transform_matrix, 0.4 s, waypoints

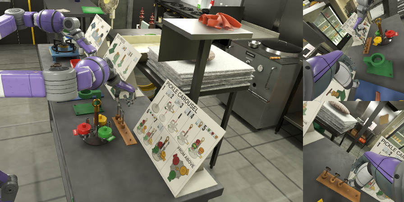R 628 -113 141, 1 0 -100, 100 0 1, 26, tips 15 26 125, 24 67 125, 6 67 125, -10 40 66. L 538 222 202, 0 0 -100, -66 75 -1, 33, tips 15 -23 124, 24 -70 125, 6 -70 125, -10 -40 66. Base. Camera 250 -1068 748, 42 77 -49, 90 -42 11
right matrix: 0.003 1.000 0.015 0.628 1.000 -0.003 0.001 -0.113 0.001 0.015 -1.000 0.141; gripper: 0.026; thumb: 0.015 0.026 0.125; index: 0.024 0.067 0.125; middle: 0.006 0.067 0.125; ring: -0.010 0.040 0.066
left matrix: -0.751 -0.660 0.004 0.538 -0.660 0.751 -0.005 0.222 0.000 -0.006 -1.000 0.202; gripper: 0.033; thumb: 0.015 -0.023 0.124; index: 0.024 -0.070 0.125; middle: 0.006 -0.070 0.125; ring: -0.010 -0.040 0.066
base: 0.000 0.000 0.000

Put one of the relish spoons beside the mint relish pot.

right matrix: 0.001 1.000 0.015 0.628 1.000 -0.001 0.004 -0.113 0.004 0.015 -1.000 0.101; ring: -0.010 0.041 0.065
left thumb: 0.015 -0.022 0.124; index: 0.024 -0.071 0.125
